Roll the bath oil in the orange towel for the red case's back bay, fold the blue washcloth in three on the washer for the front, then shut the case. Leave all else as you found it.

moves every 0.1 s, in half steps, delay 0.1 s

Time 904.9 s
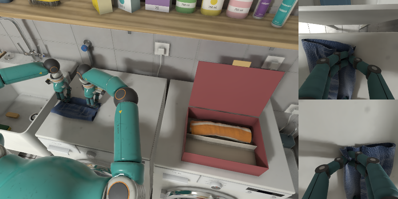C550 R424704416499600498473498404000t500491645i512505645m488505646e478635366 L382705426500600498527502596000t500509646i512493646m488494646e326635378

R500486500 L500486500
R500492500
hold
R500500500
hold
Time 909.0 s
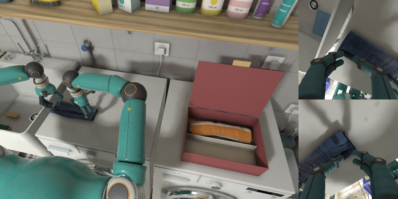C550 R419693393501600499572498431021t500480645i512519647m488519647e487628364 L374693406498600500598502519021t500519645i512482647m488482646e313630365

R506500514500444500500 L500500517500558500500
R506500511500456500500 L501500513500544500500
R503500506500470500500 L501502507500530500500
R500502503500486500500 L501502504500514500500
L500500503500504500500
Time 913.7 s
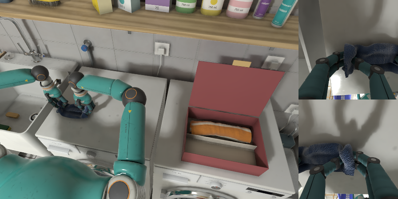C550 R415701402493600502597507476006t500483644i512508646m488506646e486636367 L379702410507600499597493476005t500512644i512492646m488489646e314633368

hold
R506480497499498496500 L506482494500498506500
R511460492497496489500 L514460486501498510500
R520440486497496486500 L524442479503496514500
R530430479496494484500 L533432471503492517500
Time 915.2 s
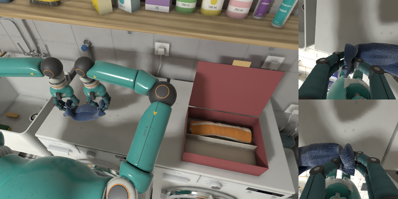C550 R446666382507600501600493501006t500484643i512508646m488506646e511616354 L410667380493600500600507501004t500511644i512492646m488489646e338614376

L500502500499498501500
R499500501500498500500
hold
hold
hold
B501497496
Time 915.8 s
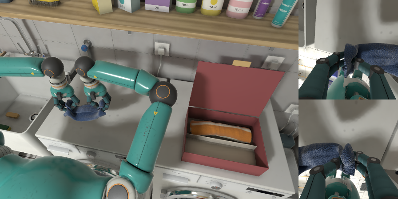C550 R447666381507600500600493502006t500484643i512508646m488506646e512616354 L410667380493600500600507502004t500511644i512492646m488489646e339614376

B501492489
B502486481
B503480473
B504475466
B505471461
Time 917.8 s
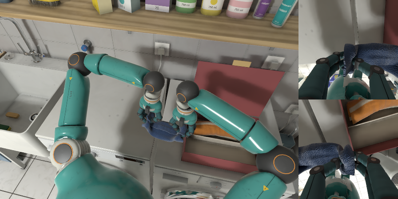C550 R534666350507600497591493459005t500484643i512507646m488505646e581616297 L500667364493600503591508460004t500511644i512492646m488490646e435614391

hold
R520500497500498500500 L520500495500498500500
R540502495500496500500 L538502490500496500500
R569506491500494500500 L564504482500494500500
R592506488500492500500 L586506477500492500500
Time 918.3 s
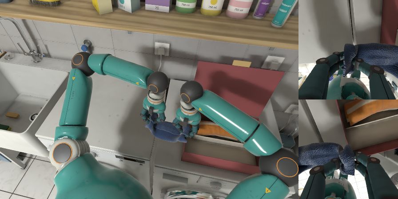C550 R539666349507600497592493462005t500484643i512507646m488505646e583616295 L505668363493600502592507462004t500511644i512492646m488490646e439614391

R603506485500490500500 L598506474500490500500
R606508485500488500500 L601506474500488500500e595494468
R606506485500488500500 L601506474501488499500
R605506487500488500500e529510449 L602506473501488499500
R605508487499488499500 L601508471500488497500
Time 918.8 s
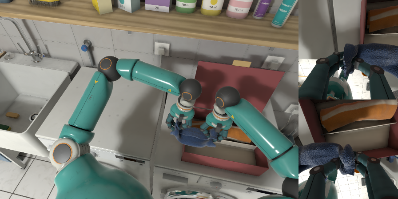C550 R568668345506600498596493471005t500484643i512508646m488505646e595622281 L532669356492600502596508472004t500511644i512492646m488489646e464613384

R603514488500488497500 L598512474500490497500
R593528487501490499500 L591526478501492499500
R581540488500492500500 L579540481501492499500
R561556491 L561558485
R542568495501496499500 L543570492
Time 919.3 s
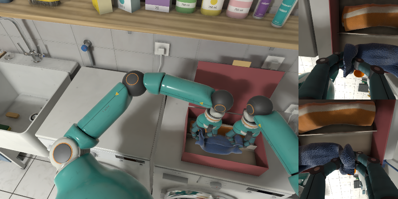C550 R593676342506600498598493480005t500484643i512508646m488505646e601627270 L556676349493600502598507480004t500511644i512492646m488489646e487619370

R527572496 L528574497499498499500
R518570496 L520570497
R511562497 L513560499
R507552499 L507550499
R501540499e501510504 L503542500
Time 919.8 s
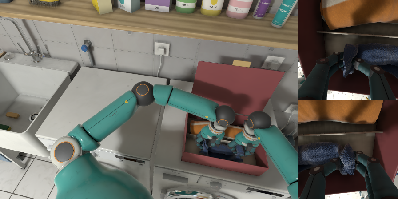C550 R599694341507600499598493481005t500484643i512508646m488505646e604636267 L563695348493600501598507480004t500511644i512492646m488489646e495629368

R500532500 L500534500
R500518500 L497520500
hold
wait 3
L503500500
R501500499
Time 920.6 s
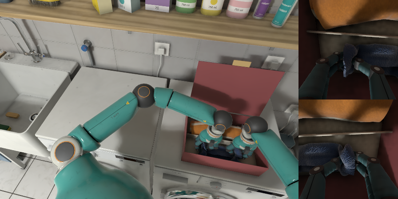C550 R599699341507600499598493481005t500484643i512508646m488505646e604638267 L563701347493600501598507480004t500511644i512492646m488489646e495633368

L501500499
hold
hold
R501502499499500501500i500476487m500478487 L497502500t500472484i500523487m500523488
R504502499t500519491i500486492m500487492 L496502501t500481490i500514492m500515492
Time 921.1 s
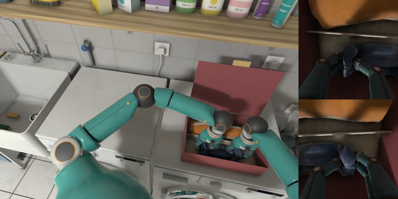C550 R600699340507600499598493481005t500484643i512508646m488505646e604638267 L563701347493600501598507480004t500511644i512492646m488489646e496633368

R510502499t500503499i500504499m500506499 L491504503t500500498i500496498m500498498
R513502499t500490502i500517501m500519501 L487504501t500514501i500484500m500486500
R516502496t500488502i500518500m500520501 L483502503t500517502i500482500m500485500e487488510
R518500496t500488502i500516500m500519500 L482500504t500516502i500483501m500486501
R517498497t500491501i500507500m500508500 L484496504t500512502i500493501m500494501
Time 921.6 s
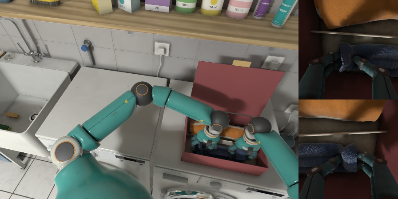C550 R603700340507600499598493481030t500475645i512523647m488522647e604638266 L560701348494600501598507481030t500524645i512477646m488477646e493632370

R514494497i500501500m500502500 L487492504t500508501i500499500
R510480499t500499500i500499500 L491478503t500501500m500501500
R503468500t500511498i500493499m500493499 L494468500t500487497i500508498m500509498
R500464500t500521494i500487497m500487497 L499464499t500474492i500516496m500517495
R500462500t500504499i500497499m500497499 L501460499t500468487i500522493m500523492
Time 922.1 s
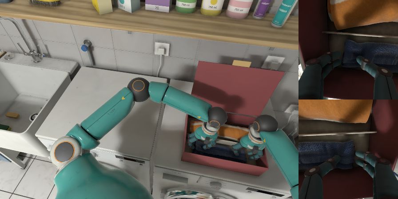C550 R605695339506600499598493481033t500475645i512524646m488524646e604637265 L557696349494600501598507481031t500525644i512476645m488477646e491629372

R499446501t500494502i500504501m500504501 L503444500t500507503i500495502m500494502
R497428503 L503426500
R496422501i500505501 L501418499
R497424500t500498500 L501420499t500509502i500493501
R497440500 L503438500m500497500
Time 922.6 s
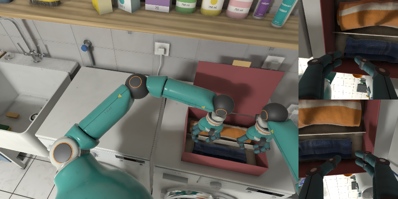C550 R605678339507600499598493481035t500473646i512525646m488525646e603631266 L558678348494600501598507481033t500526646i512476647m488476647e490621369

R499460501 L503458500
R499482501 L501480499
hold
hold
hold
R501490504506510503500t500491500i500509500m500509500 L480500503t500508500i500492500m500492500
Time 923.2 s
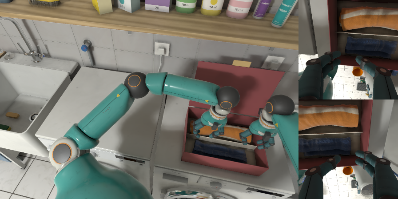C550 R604670340507600499598493481036t500473645i512526646m488526646e602628267 L558670348493600501598507481036t500527646i512474646m488474647e490617367

R503476511511520506500t500483500i500517500m500517500e497488497 L458498505t500517500i500483500m500483500
R501456521518534513500e494480494 L431494509t500524500i500476500m500476500
R501442527524546516500e496484493 L407492510t500526500i500473500m500473500e420474550
R503434531530552519500e499488490 L390490513t500527500i500475500m500472500
R503432531531554520500e499486487 L384490513t500522500i500478500m500478500
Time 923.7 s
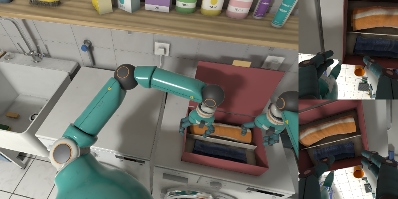C550 R604662344499599511591505458067t500457645i512541646m488541647e601625266 L544669350494600501598506481082t500550646i512451647m488451647e477614376

R503432534531556520500 L383490512t500514500m500485500
R502436537530556519500 L383490512t500508499i500490499m500492499
R502436542531556520500 L387490513t500505499
R502438548531554520500 L397492512t500502500
R504442555531554520500 L421494508t500501500i500499500m500499500
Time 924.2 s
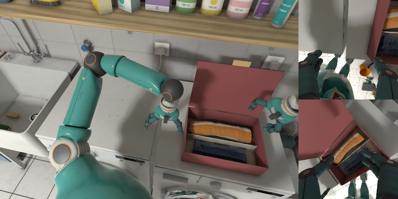C550 R605643354495591541555537425069t500456645i512543646m488542646e600621263 L512666354494600501598506481126t500574646i512427646m488427647e449610387

R504446564531554520500 L449496505
R506450569528554520500 L476498504
R506452572528552520500
R506462578527546516500
R508474585521538513500 L500500500
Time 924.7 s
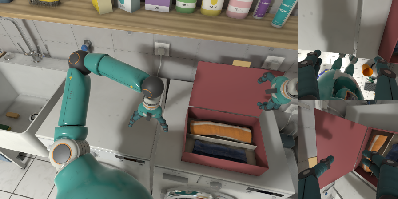C550 R606628373505576565505564424069t500456645i512543646m488542646e597618269 L500665355494600501598506481126t500575646i512426646m488426647e437611389

R506490586513524507500e468490568
R502506582506510503500e464492569
R487512566e468498559
R466510548e477502539
R449506528
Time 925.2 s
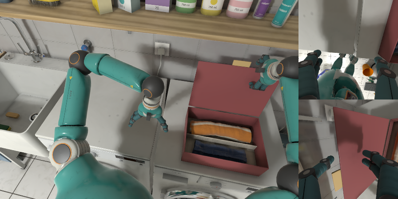C550 R607626394513570570486571431069t500456645i512543646m488542646e589616286 L500666355493600501598507481126t500575646i512426646m488426647e437611389

R440504516
R446502511
R457504508
R476504504
hold
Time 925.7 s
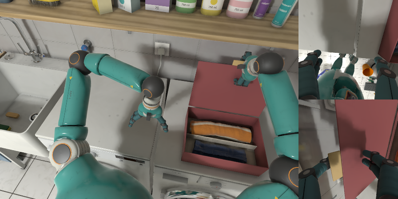C550 R593627400514570570487572432069t500456645i512543646m488542646e586615289 L500665355493600501598507481126t500575646i512426646m488426647e437611389

hold
hold
hold
R496494482t500504500i500496500m500496500
R493486459497500500500t500512500i500488500m500488500
R488482433496500501500t500501500i500488500m500488500
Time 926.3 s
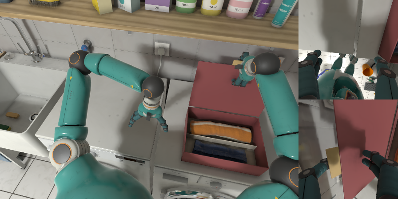C550 R592627398514570570487572432069t500456645i512542646m488542646e587615288 L500666355493600501598507481126t500575646i512426646m488426647e437611389

R484484415493500501500t500501500i500493500m500493500
R482494405493500501500t500510498i500494499m500494499
R481504404491498503500t500524495i500487497m500487497
R481512406491496503500t500534489i500479494m500478494
R482520408491496503500t500532487i500475492m500475492
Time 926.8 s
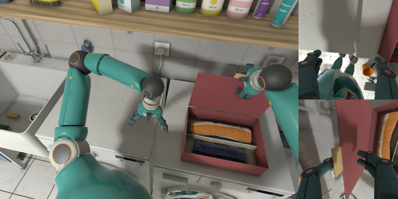C550 R588624376513573567486568428040t500471644i512528645m488528646e594613270 L500665355493600501598507481126t500575646i512426646m488426647e437611389

R482532411491496503500t500489505i500507503m500507503e518506424
R484540415492496500500t500478509i500515505m500516505
R485548419492496500500t500475509i500517505m500518505
R485560425491496503500t500490502i500507501m500508501
R486568435491496503500t500498500m500502500
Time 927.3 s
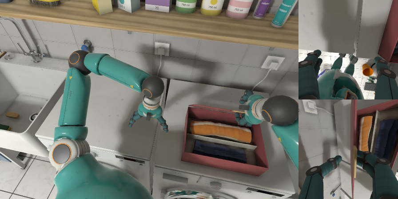C550 R583634352511578562488563423037t500472646i512527646m488527647e599616250 L500665355493600501598507481126t500575646i512426646m488426647e437611389

R489574443491494503500m500499500
R492580449491494503500i500499500m500499500
R491584453490492501500t500501500
R492586460492492500500i500499500
R495588466493492501500i500498500
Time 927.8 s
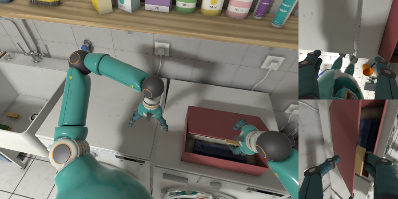C550 R580655336506582556491557418042t500470646i512529647m488529647e601623235 L500665355493600501598507481126t500575646i512426646m488426647e437611389

R496586473493494501500
R496580479493494501500
R497566489494494500500e501508493
R499554493494494500500e501504499
R499542496
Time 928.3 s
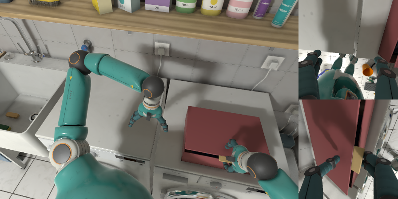C550 R579677329502586552496552414040t500471646i512528647m488528647e601628228 L500665355493600501598507481126t500575646i512426646m488426647e437611389

R499536499497498500500
R499528499
R500524500
R500522500
R500526500t500502500
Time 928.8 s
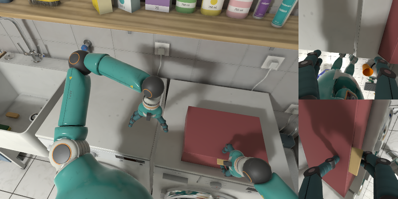C550 R578685329502586551498551414041t500470645i512528647m488528647e602630228 L499665355493600501598507481126t500575646i512426646m488426647e437611389

hold
Rt500505500
Rt500507500
Rt500508501
Rt500502501i500507500m500506500
R501510501t500492501i500515500m500514500
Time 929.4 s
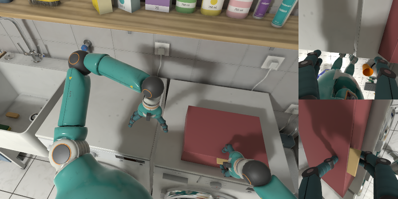C550 R578685329502585553498553415044t500467645i512528647m488528647e601630228 L499665355493600501598507481126t500575646i512426646m488426647e437611389

R500502500t500480500i500523500m500522500
R499496499t500468499i500527500m500526500
R500492494t500460495i500528499m500528499
R499490484t500475498i500522500m500522500
R495488477t500490501i500514500m500514500
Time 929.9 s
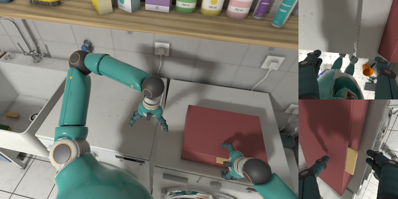C550 R578685328501586550498550414104t500436645i512558647m488557647e601630228 L500666355493600501598507481126t500575646i512426646m488426647e437611389

R496480482t500499502i500509499m500509499
R497470486t500499501
R499456487t500499500
R497446486t500500499i500501500m500501500
R499434490t500501500
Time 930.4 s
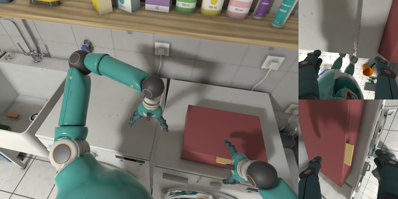C550 R577678323501587550498550413126t500424645i512574646m488574646e599629223 L500665355493600501598507481126t500575646i512426646m488426647e437611389

R499428496
R500424500 L500500500
R500426500
R500442500
R500462500
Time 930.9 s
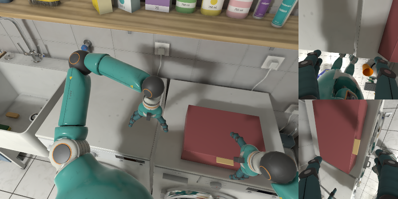C550 R577658321501587550498550413126t500425645i512574647m488574647e599626223 L500665355493600501598507481126t500575646i512426646m488426647e437611389

R501480501
hold
hold
hold
hold
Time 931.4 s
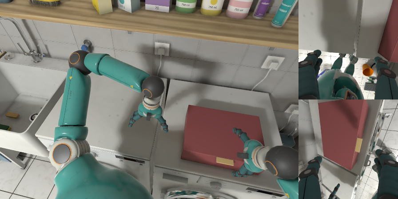C550 R577653322501587550498550413126t500425645i512574647m488574647e599625225 L500665355493600501598507481126t500575646i512426646m488426647e437611389

hold
hold
hold
hold
hold
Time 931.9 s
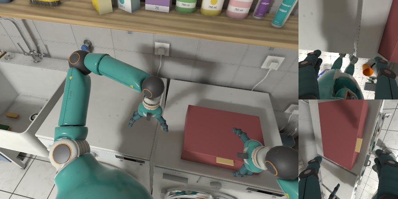C550 R577653322501587550498550413126t500425645i512574647m488574647e599625225 L500665355493600501598507481126t500575646i512426646m488426647e437611389

done
